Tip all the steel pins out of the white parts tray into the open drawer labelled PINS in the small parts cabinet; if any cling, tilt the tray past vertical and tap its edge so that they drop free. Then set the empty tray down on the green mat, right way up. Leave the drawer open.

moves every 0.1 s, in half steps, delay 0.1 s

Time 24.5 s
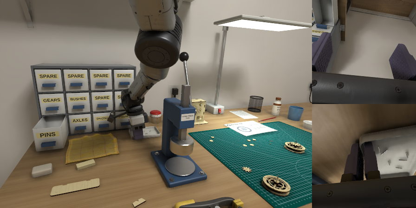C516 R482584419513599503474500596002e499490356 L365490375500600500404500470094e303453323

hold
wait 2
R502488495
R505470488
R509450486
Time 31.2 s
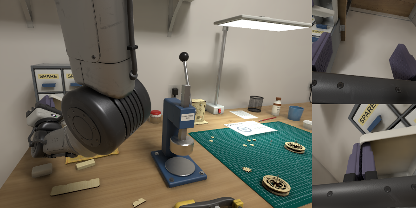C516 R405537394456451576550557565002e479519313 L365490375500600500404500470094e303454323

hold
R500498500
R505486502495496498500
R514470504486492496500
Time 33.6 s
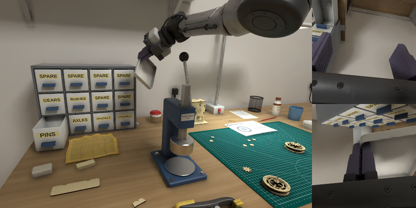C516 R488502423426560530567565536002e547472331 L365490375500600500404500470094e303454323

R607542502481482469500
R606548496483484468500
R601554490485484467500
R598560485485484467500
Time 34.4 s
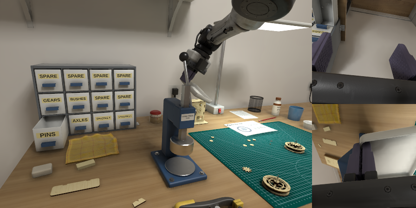C516 R531526417458591499582539543002e545466338 L365490375500600500404500470094e303454323

R578580464494484467500
R574582461494484467500
R571584458496484466500
R566584458497484465500
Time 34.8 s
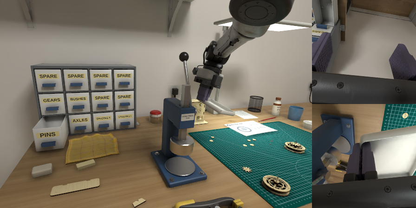C516 R545541410478597491583524550002e545468338 L365490375500600500404500470094e303454323

R562586454497484465500
R557588454498482467500
R554586451501480477500
R552582448503478485500
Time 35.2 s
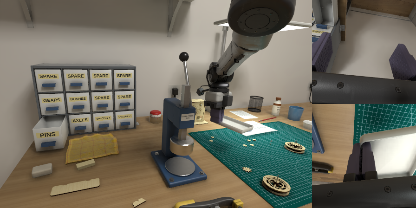C516 R559562399504599489579504562002e542474336 L365490375500600500404500470094e303454323

R545576449503476492500
R532570454501478497500
R518564470500486500500
R510558485500492500500
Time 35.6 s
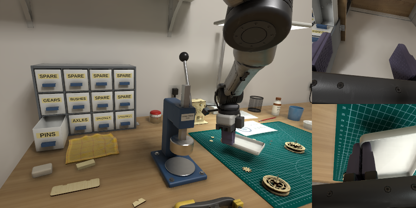C516 R567577390509599491569501573002e538482334 L365490375500600500404500470094e303454323

R504544498
R500528500
R500514500
R498506501
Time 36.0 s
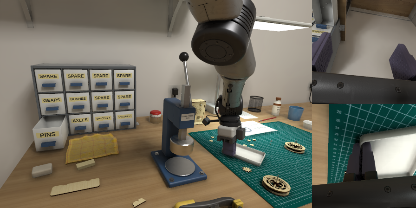C516 R568583389509599491568501574002e527487340 L365490375500600500404500470094e303454323

hold
hold
R498504501500500500526
R499502503e467502527
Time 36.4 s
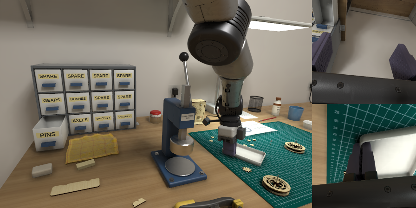C516 R568583389510599491568500574002e526487342 L365490375500600500404500470094e303454323

R498494505501500502500e509498495
R495480503e558488456
R499470498
R497454504
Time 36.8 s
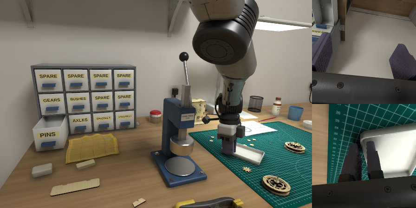C516 R568580390509599491567500574021e533485337 L365490375500600500404500471094e303453323

R491438509
R492424506
R494420505
R492428506
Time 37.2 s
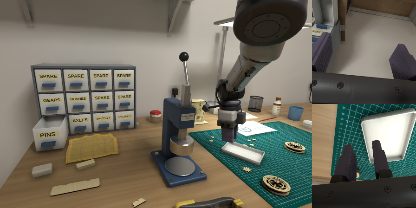C516 R566568391509599491567500574028e543477331 L365490375500600500404500471094e303454323

R494440505
R496460505
R498482501
hold
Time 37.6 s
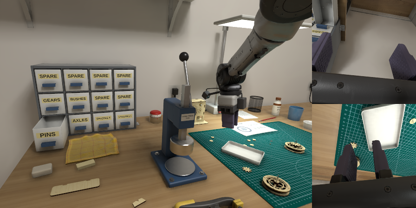C516 R565557392509599491568500574028e551467328 L365490375500600500404500470094e303454323

hold
hold
hold
hold
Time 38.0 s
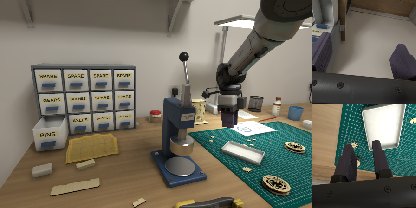C516 R565557392509599491568501574028e551467328 L365490375500600500404500470094e303454323

hold
hold
hold
hold
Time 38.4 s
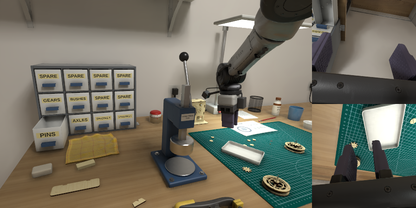C516 R565557392509599491568501574028e551467328 L365490375500600500404500470094e303454323

done
